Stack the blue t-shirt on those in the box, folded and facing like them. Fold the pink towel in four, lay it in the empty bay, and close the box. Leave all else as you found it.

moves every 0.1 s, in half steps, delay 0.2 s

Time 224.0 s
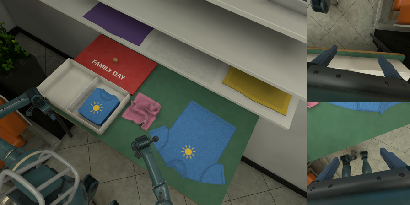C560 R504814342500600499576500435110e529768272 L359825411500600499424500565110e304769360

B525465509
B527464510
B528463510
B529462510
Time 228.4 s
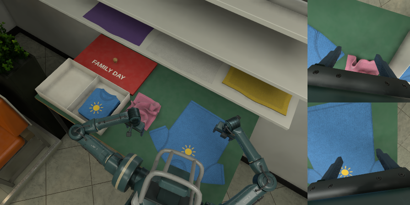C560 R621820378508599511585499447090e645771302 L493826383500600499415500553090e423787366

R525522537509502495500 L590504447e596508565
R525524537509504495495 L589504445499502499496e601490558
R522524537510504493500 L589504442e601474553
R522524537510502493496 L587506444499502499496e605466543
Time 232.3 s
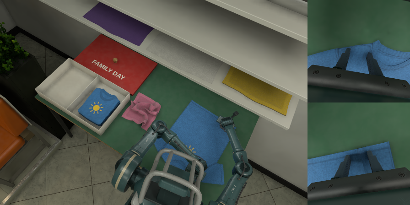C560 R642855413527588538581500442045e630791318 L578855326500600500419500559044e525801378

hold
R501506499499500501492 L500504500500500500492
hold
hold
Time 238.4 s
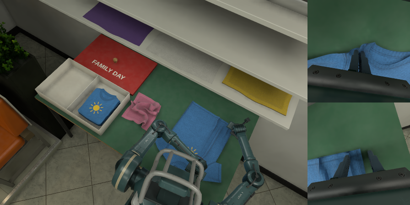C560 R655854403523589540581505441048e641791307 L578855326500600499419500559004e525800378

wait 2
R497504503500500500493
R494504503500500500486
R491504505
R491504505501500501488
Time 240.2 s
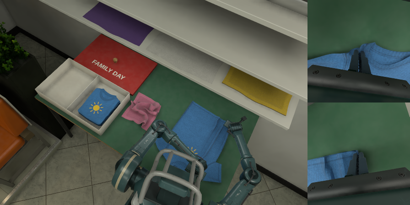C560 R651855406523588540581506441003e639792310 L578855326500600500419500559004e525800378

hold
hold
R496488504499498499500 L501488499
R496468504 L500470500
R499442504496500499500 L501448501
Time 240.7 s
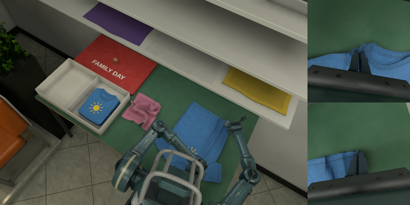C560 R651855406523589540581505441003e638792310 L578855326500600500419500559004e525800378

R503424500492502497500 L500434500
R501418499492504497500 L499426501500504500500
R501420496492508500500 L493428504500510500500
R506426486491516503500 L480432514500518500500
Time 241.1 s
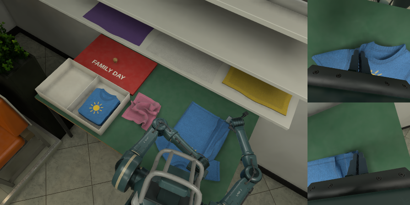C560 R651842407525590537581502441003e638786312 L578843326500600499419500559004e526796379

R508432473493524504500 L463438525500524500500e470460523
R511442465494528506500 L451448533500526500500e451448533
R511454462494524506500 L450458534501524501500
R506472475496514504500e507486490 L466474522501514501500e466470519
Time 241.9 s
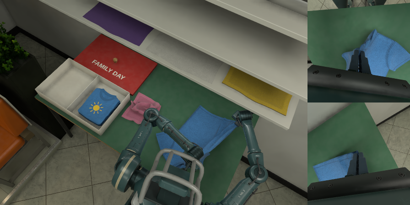C560 R653822399527593524566500424003e638773310 L567825333500600500435500576004e515781387

hold
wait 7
R503486477497514503500 L477488517500514500500
R506474455494526506500 L453476532500526500500
R505470442494530508500 L443474536500530497500e429466524
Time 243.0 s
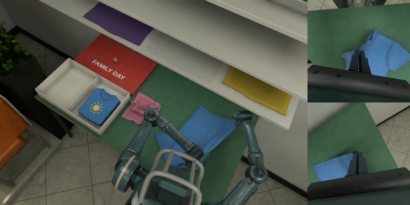C560 R653822399527593524566500425003e638773310 L567825333500600500435500576004e516781386

R501478438496530510500 L450480532501530499500e432464521
R498484429496530513500 L454484530501530499500e437480516
R493486426496530513500 L456486529501530499500e439498514
R489490422494530511500 L456488529501530499500
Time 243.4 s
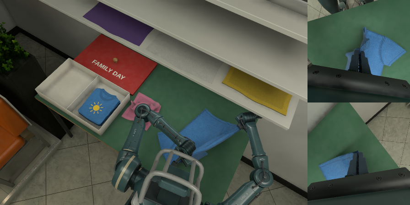C560 R654817388526595515549500413003e643770304 L557820340501600500451501587004e502776391

R487490421496530510500 L456490526501530499500
R483488419497530511500 L457490525501530499500
R477488419496530513500 L459490523500530497500
R473488423496530513500 L461488521501528496500
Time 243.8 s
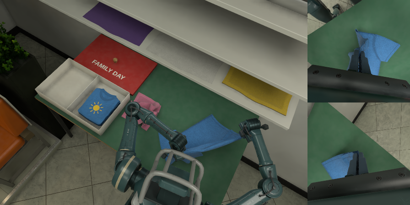C560 R652814371521598507529501404003e650769293 L547817346503600500472501596004e489777393

R467484429496528513500 L461486518501526496500
R463482427498526513500 L462484515500526497500
R460482430500522514500 L463484513500524497500
R457480430501522516500e511494445 L463484513500522497500
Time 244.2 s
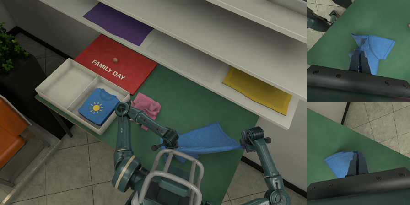C560 R647811354513599501507500400003e654769281 L538815350506600500493501600004e476778394

R456478431501522513500 L463484511500520497500
R453478431501522513500 L466484508499522496500
R453478434501520513500 L467482506499522496500
R452476435500520514500 L469480505501520496500
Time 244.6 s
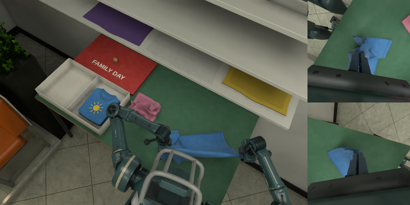C560 R638807339504600501490501400003e657768268 L530811353508600498510501600004e465779392

R453472437500520514500 L470478504501520496500
R454470438503522514500 L473476501499522496500
R454466438503520514500 L475474497499520496500
R454460441503516511500 L476470492499516496500
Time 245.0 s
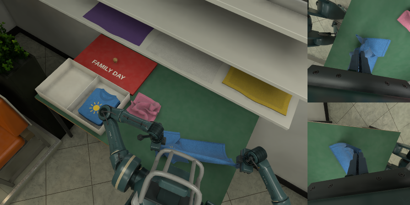C560 R628801325495600501475500403003e658769258 L524807354512599496525500597004e455779389

R456456445503512511500e494490459 L479466493499514496500
R457454447504512510500 L479464493497512497500
R459450448504512510500 L480462491499510499500
R461446451504510510500 L482460490499510499500
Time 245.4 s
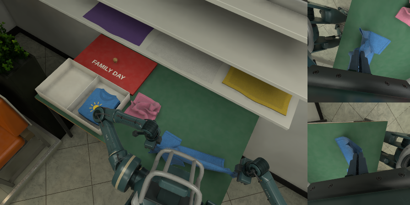C560 R619793313487599505463500407003e657768248 L519800353515599494537500593004e449777387

R464442454504510510500 L482456490497512497500
R465438458504510510500 L483452491499512496500
R468434461503510511500 L486450491499510496500
R472430466503510511500 L487446490497510497500
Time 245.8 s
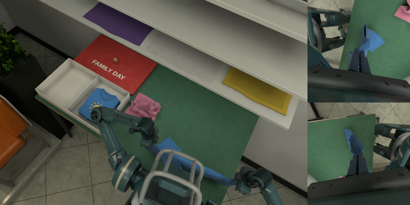C560 R610782302481598510456501410003e655766242 L514792351516598491545501589004e447774385

R476426473504508510500 L489442491497508497500
R479422478505506509500e493468507 L490436493497506497500
R482424481505504509500e491466505 L492438494497504497500
R486430486504502510500e491470508 L494442494499504499500e510466499
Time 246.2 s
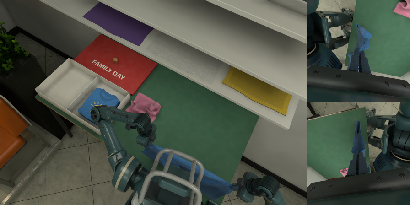C560 R604766295475596514449500414003e654762241 L512780349518598488551501586004e448770385

R492442491504502507500 L497450497e503466494
R496458496503502506500 L499464499499502499500e502474493
R496472499 L499476499e496482493
R497486500 L500488500
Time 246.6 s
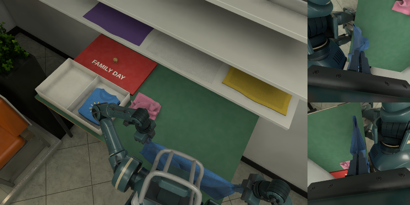C560 R601752291470594518447499415003e652755243 L510767348519597487553501585004e451763385

L500496500
hold
hold
hold
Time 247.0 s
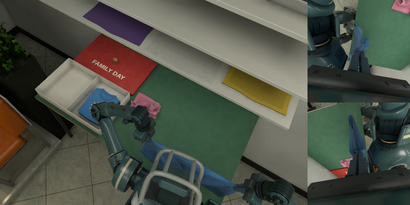C560 R601748291468593519447499415003e652753244 L510764348520597486553501585004e451760384

hold
hold
hold
hold
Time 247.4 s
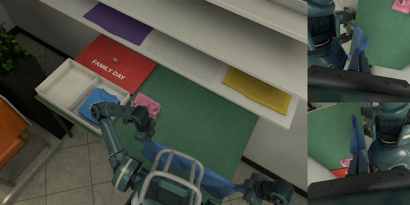C560 R601748291468593519447499415003e652753244 L510764348520597486553501585004e450760384

hold
hold
hold
hold
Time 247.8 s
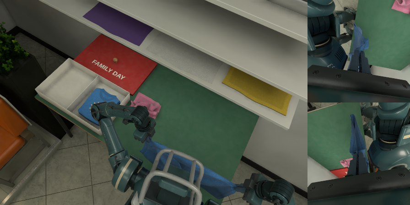C560 R601748291468593519447499415003e652753244 L510764348520597486553501585004e450760384

hold
hold
hold
hold
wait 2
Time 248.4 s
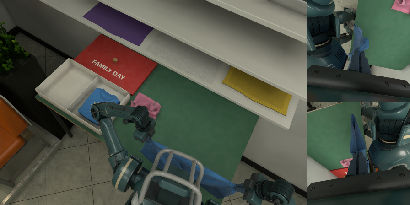C560 R601748291468593519447499415003e652753244 L510764348520597486553501585004e450760384

R507506510504500496500 L507508510503500497500
R517512523509500492500 L515518524506500497500
R525522537513502488500 L523528539506500497500e486512497
R529530547516502485500 L529538547507500496500e485514495
R532534550513502482500 L530540549e493520501
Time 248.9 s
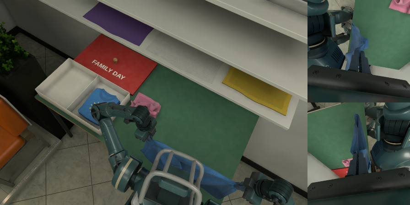C560 R603750294472593523447505415003e652754244 L512767351521597488553499585004e450762384

R533534552510504482500 L532540550506500500500e505522509
R533536552509504483500 L532540550506500503500e504510504
R533538549509504483500 L532540550506500503500e503506503
R533538549509504483500 L532540550504500501500e511510506
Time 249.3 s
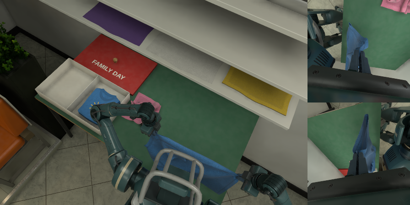C560 R610757305485594531447519417003e653757245 L519775362522597492553495585004e449765385

R532538550509504483500 L532540550504500501500e514514509
R533540552509502483500 L532542550504500504500
R532540550509502483500 L532542550
R533540552510504485500 L533542549504500501500
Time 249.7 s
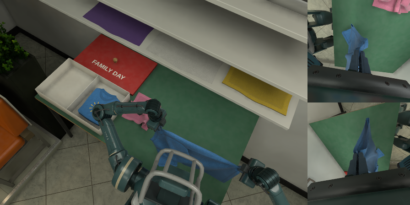C560 R616766316497593537448530420003e654759247 L526784372520598495553494584004e451768386

R532542550509504483500 L530540549504500501500
R533542549509504483500 L529542547506500503500
R532540550509504483500 L529542544506500503500
R532542550507504485500 L529544544
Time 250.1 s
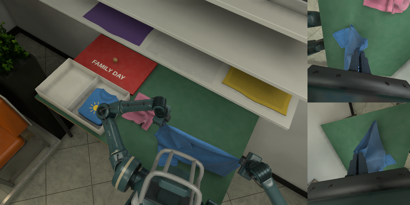C560 R623775327509590543451541423003e655762249 L532793383517598497553493584004e455772388

R530544549504504487500 L529544544503500503500
R532544547500504489500e502504523 L529544544501500504500
R530544546497504491500e501500527 L527544543500500506500
R530544546496506493500 L526546542500500506500
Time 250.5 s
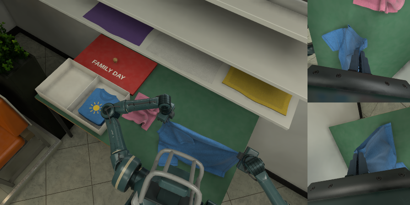C560 R630784338519587546454549426003e657765253 L539803392515599499553493584004e460776390

R529544547496506493500 L526546542500500506500
R530544546496506493500 L526546542501500504500
R529546544496504493500 L526546542501500504500
R529546544496504493500 L525546540500500506500e532508505
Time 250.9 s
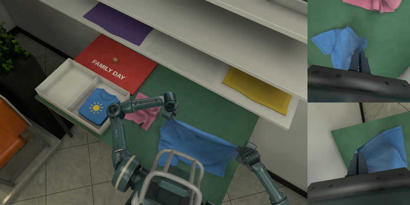C560 R636794348526587542454549426003e657766259 L544813402511599498553496584004e467779392

R529546544497504491500 L525546537500500506500
R527546543497506491500 L523544536501500504500
R527548543496506493500 L522546534500500506500
R526548542496504493500 L521546533500500506500
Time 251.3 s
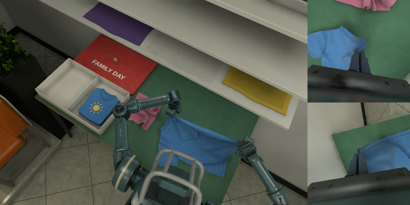C560 R643804357532587538454549426003e657768268 L550823410507600498554498584004e474782394

R525550540496504493500 L519548529500500506500
R525552540494504494500 L518548527497500506500
R523552539493504496500e489508544 L518548527496500507500
R525554537492504497500 L516550526494500508500
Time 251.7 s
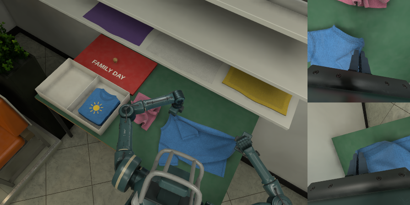C560 R648815366537586533454549426003e656771277 L554833417502600497553501585004e481785394

R523554536492504497500 L514550523493502507500
R522556534492504497500 L512546521493502507500
R521558533492504497500 L511542517493500507500
R521560530492504497500 L510538513494500508500
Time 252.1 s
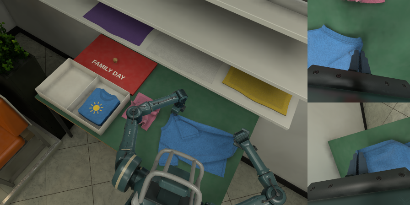C560 R653827374540588526453545424003e653774286 L557843422497600491554509584004e491789393

R518558527490504496500 L507532510496500507500
R514552523489504497500 L504522507496500504500
R511546517489502497500 L501516504496500501500
R508534511492502497500 L500510503497500503500
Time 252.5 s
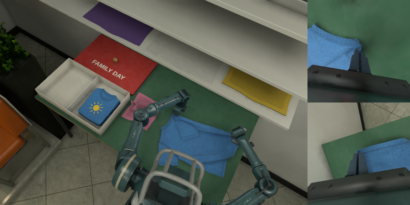C560 R657840381543588518451540422003e649779296 L559851425492599487553516584004e501792391

R504524507 L500506500
R501510504499502499500
hold
R500500500
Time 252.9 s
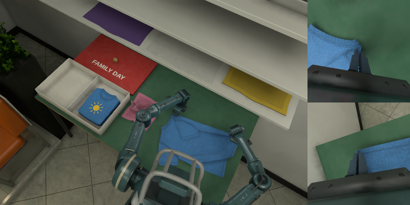C560 R659846383545588513451537421003e645783302 L559853425490598485553518583004e504793390

hold
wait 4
R496492493501500499500
R490482484503500497500
R484474474504502493500
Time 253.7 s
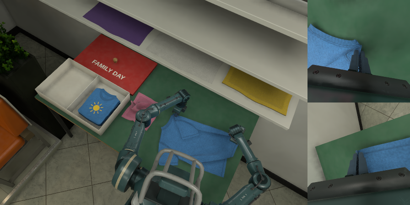C560 R659846383545588513451537421003e645783303 L559853425490598485552518583004e504793390

R481474466506502492500
R477484461507502490500
R475496457509502492500
R475508457511500492500
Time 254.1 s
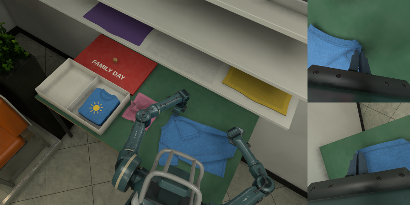C560 R656842378549586516452542423003e648780298 L559853425490598485552518583004e504793390

R478516457511500492500
R478526460510500493500
R479532467509500495500
R485534473507500496500
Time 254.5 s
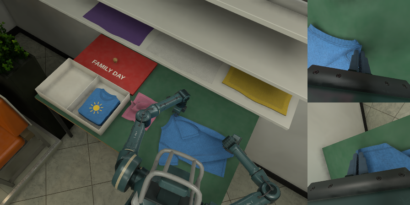C560 R651843368555581522455551427003e652781290 L559853425490598485552518583004e504793390

R490532481
R493526487503500497500
R496518493e500504500
Re499496504
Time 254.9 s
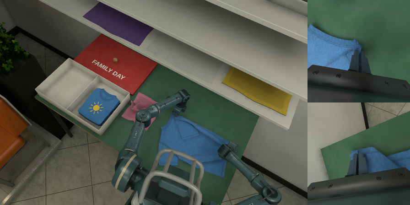C560 R647850362557578526456556429003e654784286 L559853425490598485552518583004e504793390

R500502500 Le501494501
hold
hold
R500502500
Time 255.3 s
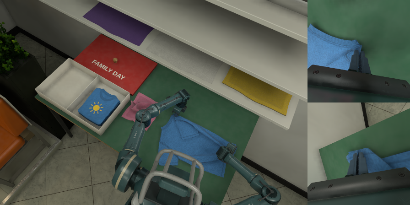C560 R647852361558577527457557430003e653784287 L559853425490598485552518583004e504793390

hold
L500500500
hold
R500498500500500500510 L500500500499500499510
R500496500500500500509 L500498500499500499508
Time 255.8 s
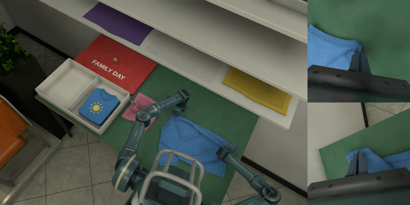C560 R647852361558577527457557430003e653784287 L559853425490598485552518583004e504793390

R500492500500500500521 L501498501500500500515
R499492499 L503496503
R496490493500500500514 L504492507500500500518
R492486486 L505488509
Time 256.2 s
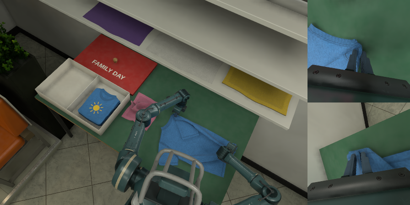C560 R647851361558577527457557430019e653784287 L560853425491598485552518583016e504793390

R492486486 L504488507
hold
R499498499
hold
